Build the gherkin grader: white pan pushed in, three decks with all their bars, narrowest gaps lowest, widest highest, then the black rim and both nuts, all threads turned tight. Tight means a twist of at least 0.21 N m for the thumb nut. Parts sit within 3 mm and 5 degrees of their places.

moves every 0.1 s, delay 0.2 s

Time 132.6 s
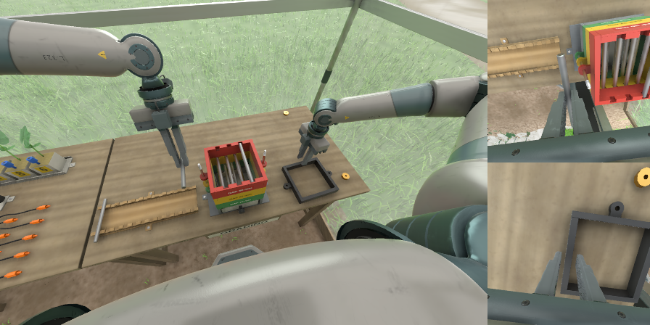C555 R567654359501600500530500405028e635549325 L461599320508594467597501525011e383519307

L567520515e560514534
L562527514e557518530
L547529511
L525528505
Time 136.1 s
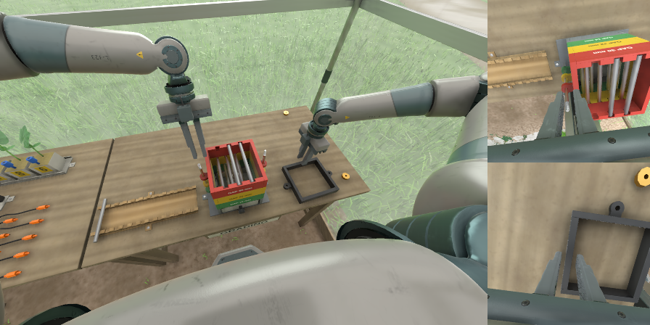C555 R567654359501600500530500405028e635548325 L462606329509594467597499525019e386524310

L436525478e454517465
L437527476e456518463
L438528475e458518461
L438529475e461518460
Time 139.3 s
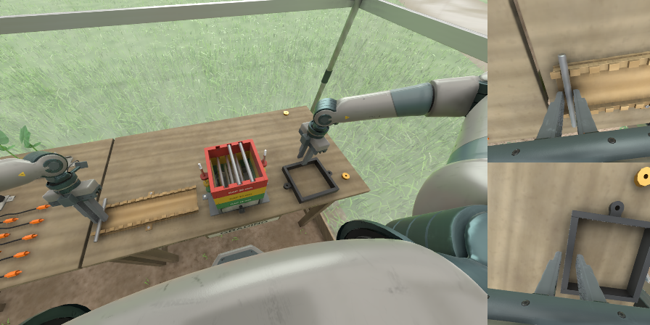C555 R567654359501600500530500405028e635549325 L364661295509594467597500525019e337553247

hold
hold
hold
R500499499500500500510 L500499499500500500481
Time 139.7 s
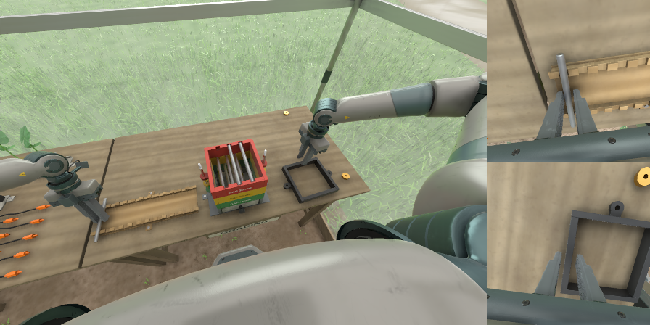C555 R567654359501600500530500405028e635549325 L364661295509594467597500525019e337553247

hold
hold
hold
R501505499 L501491500
R501516499500500501500 L501476500
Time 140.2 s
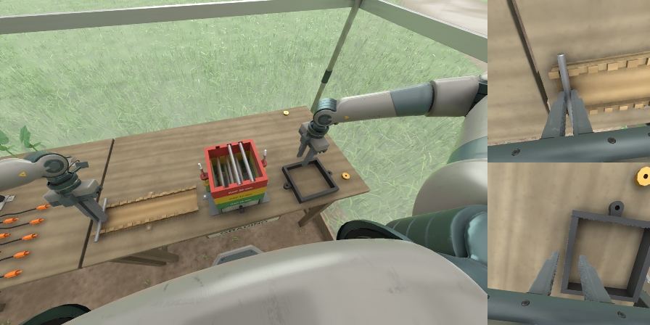C555 R567654359501600500530500405038e635549325 L364661295509594467597500525011e337553247

R501525498 L510462502
R501528498 L526455505e501482503
R501523498 L543454510
R501515499 L555457513
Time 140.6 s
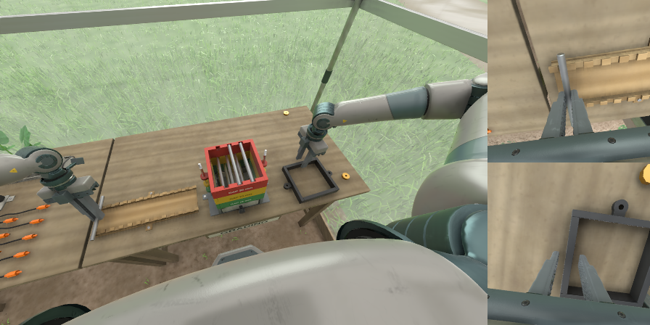C555 R567659359500600500530500405038e635550326 L366654295509594467597500525011e337551245

R501507500 L561459514
L562461514e512483537
L563461514e516481542
L564461514e519480545
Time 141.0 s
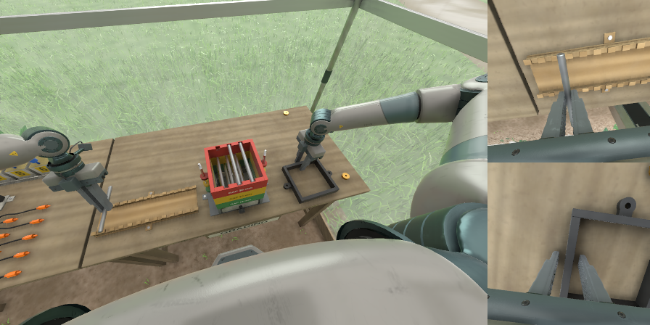C555 R567664359500600500530500405038e634553327 L382640299508594467597500525011e338546251

L564461515e520480544
L564461515e523478545
L564462514
L564462514
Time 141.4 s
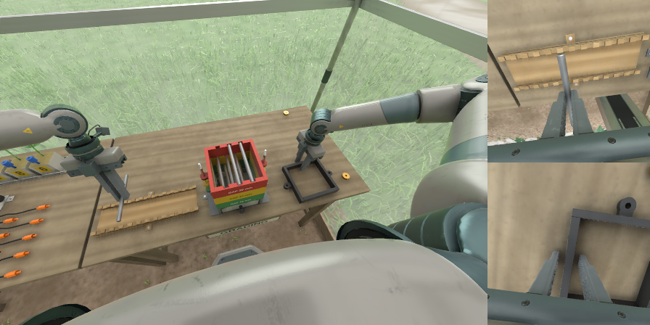C555 R567664359500600500530500405038e634553327 L402628305508594467597501525011e343539264

L564462514
L564461515e536475546
L564461515e539474545
L564461515e542473543
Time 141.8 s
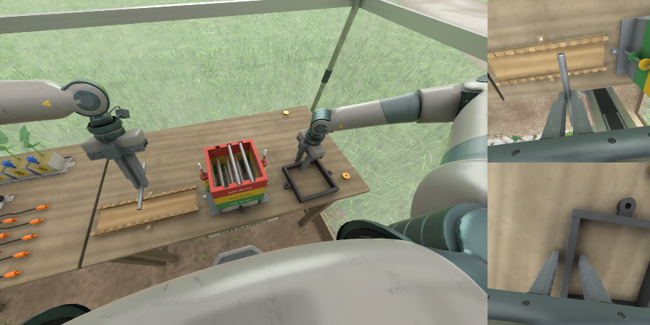C555 R567663359500600500530500405038e634553327 L423616310508594467597501525011e352532278

L564462514e544475541
L564463514e547476539
L565467515e551479539
L567474515e555483539
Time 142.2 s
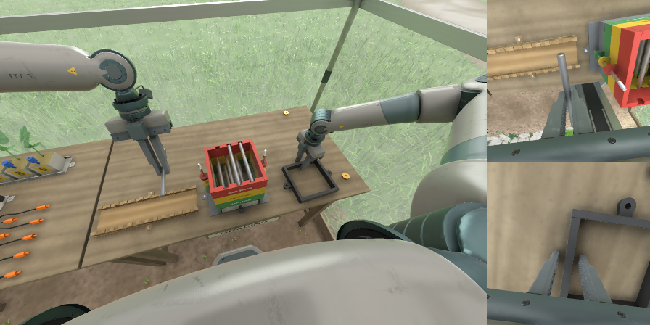C555 R567664359500600500530500405038e633553327 L446603316508594467597501525011e368521296

L568488515e557491539
L568505515e559502540
L562521514e555512537
L554533513
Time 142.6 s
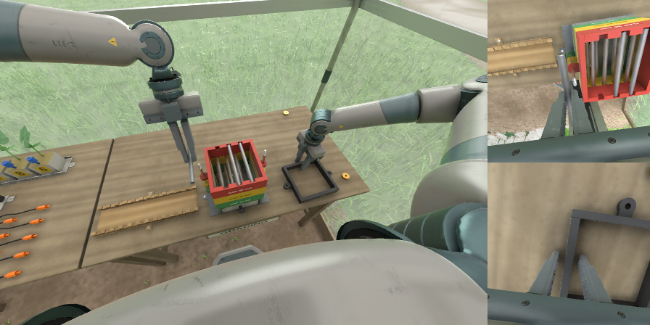C555 R567664359500600500530500405038e633553327 L467597321508594467597501525011e386517308

L539536509
L520533504
L506528500
L499527498
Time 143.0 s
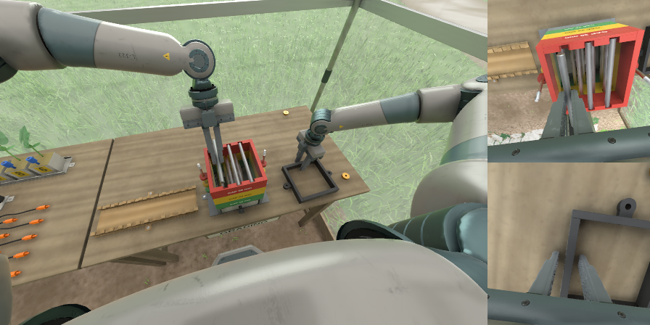C555 R567664359500600500530500405038e633553326 L482608324508594466597501525011e399523317

L498522498
hold
L500506499
hold
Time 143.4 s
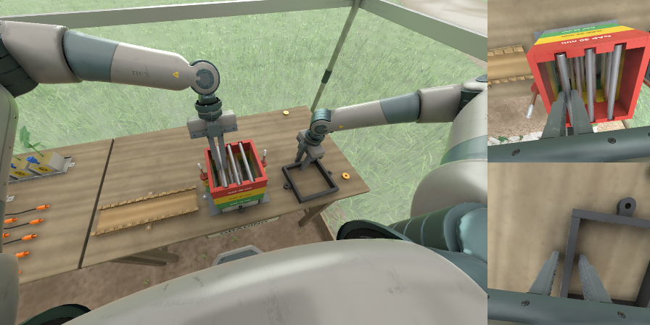C555 R567664359500600500530500405038e633553327 L482615324509594467597500525011e399527318

hold
hold
R500499499501500500462 L500499499500500500510
L500499499500500500508
hold
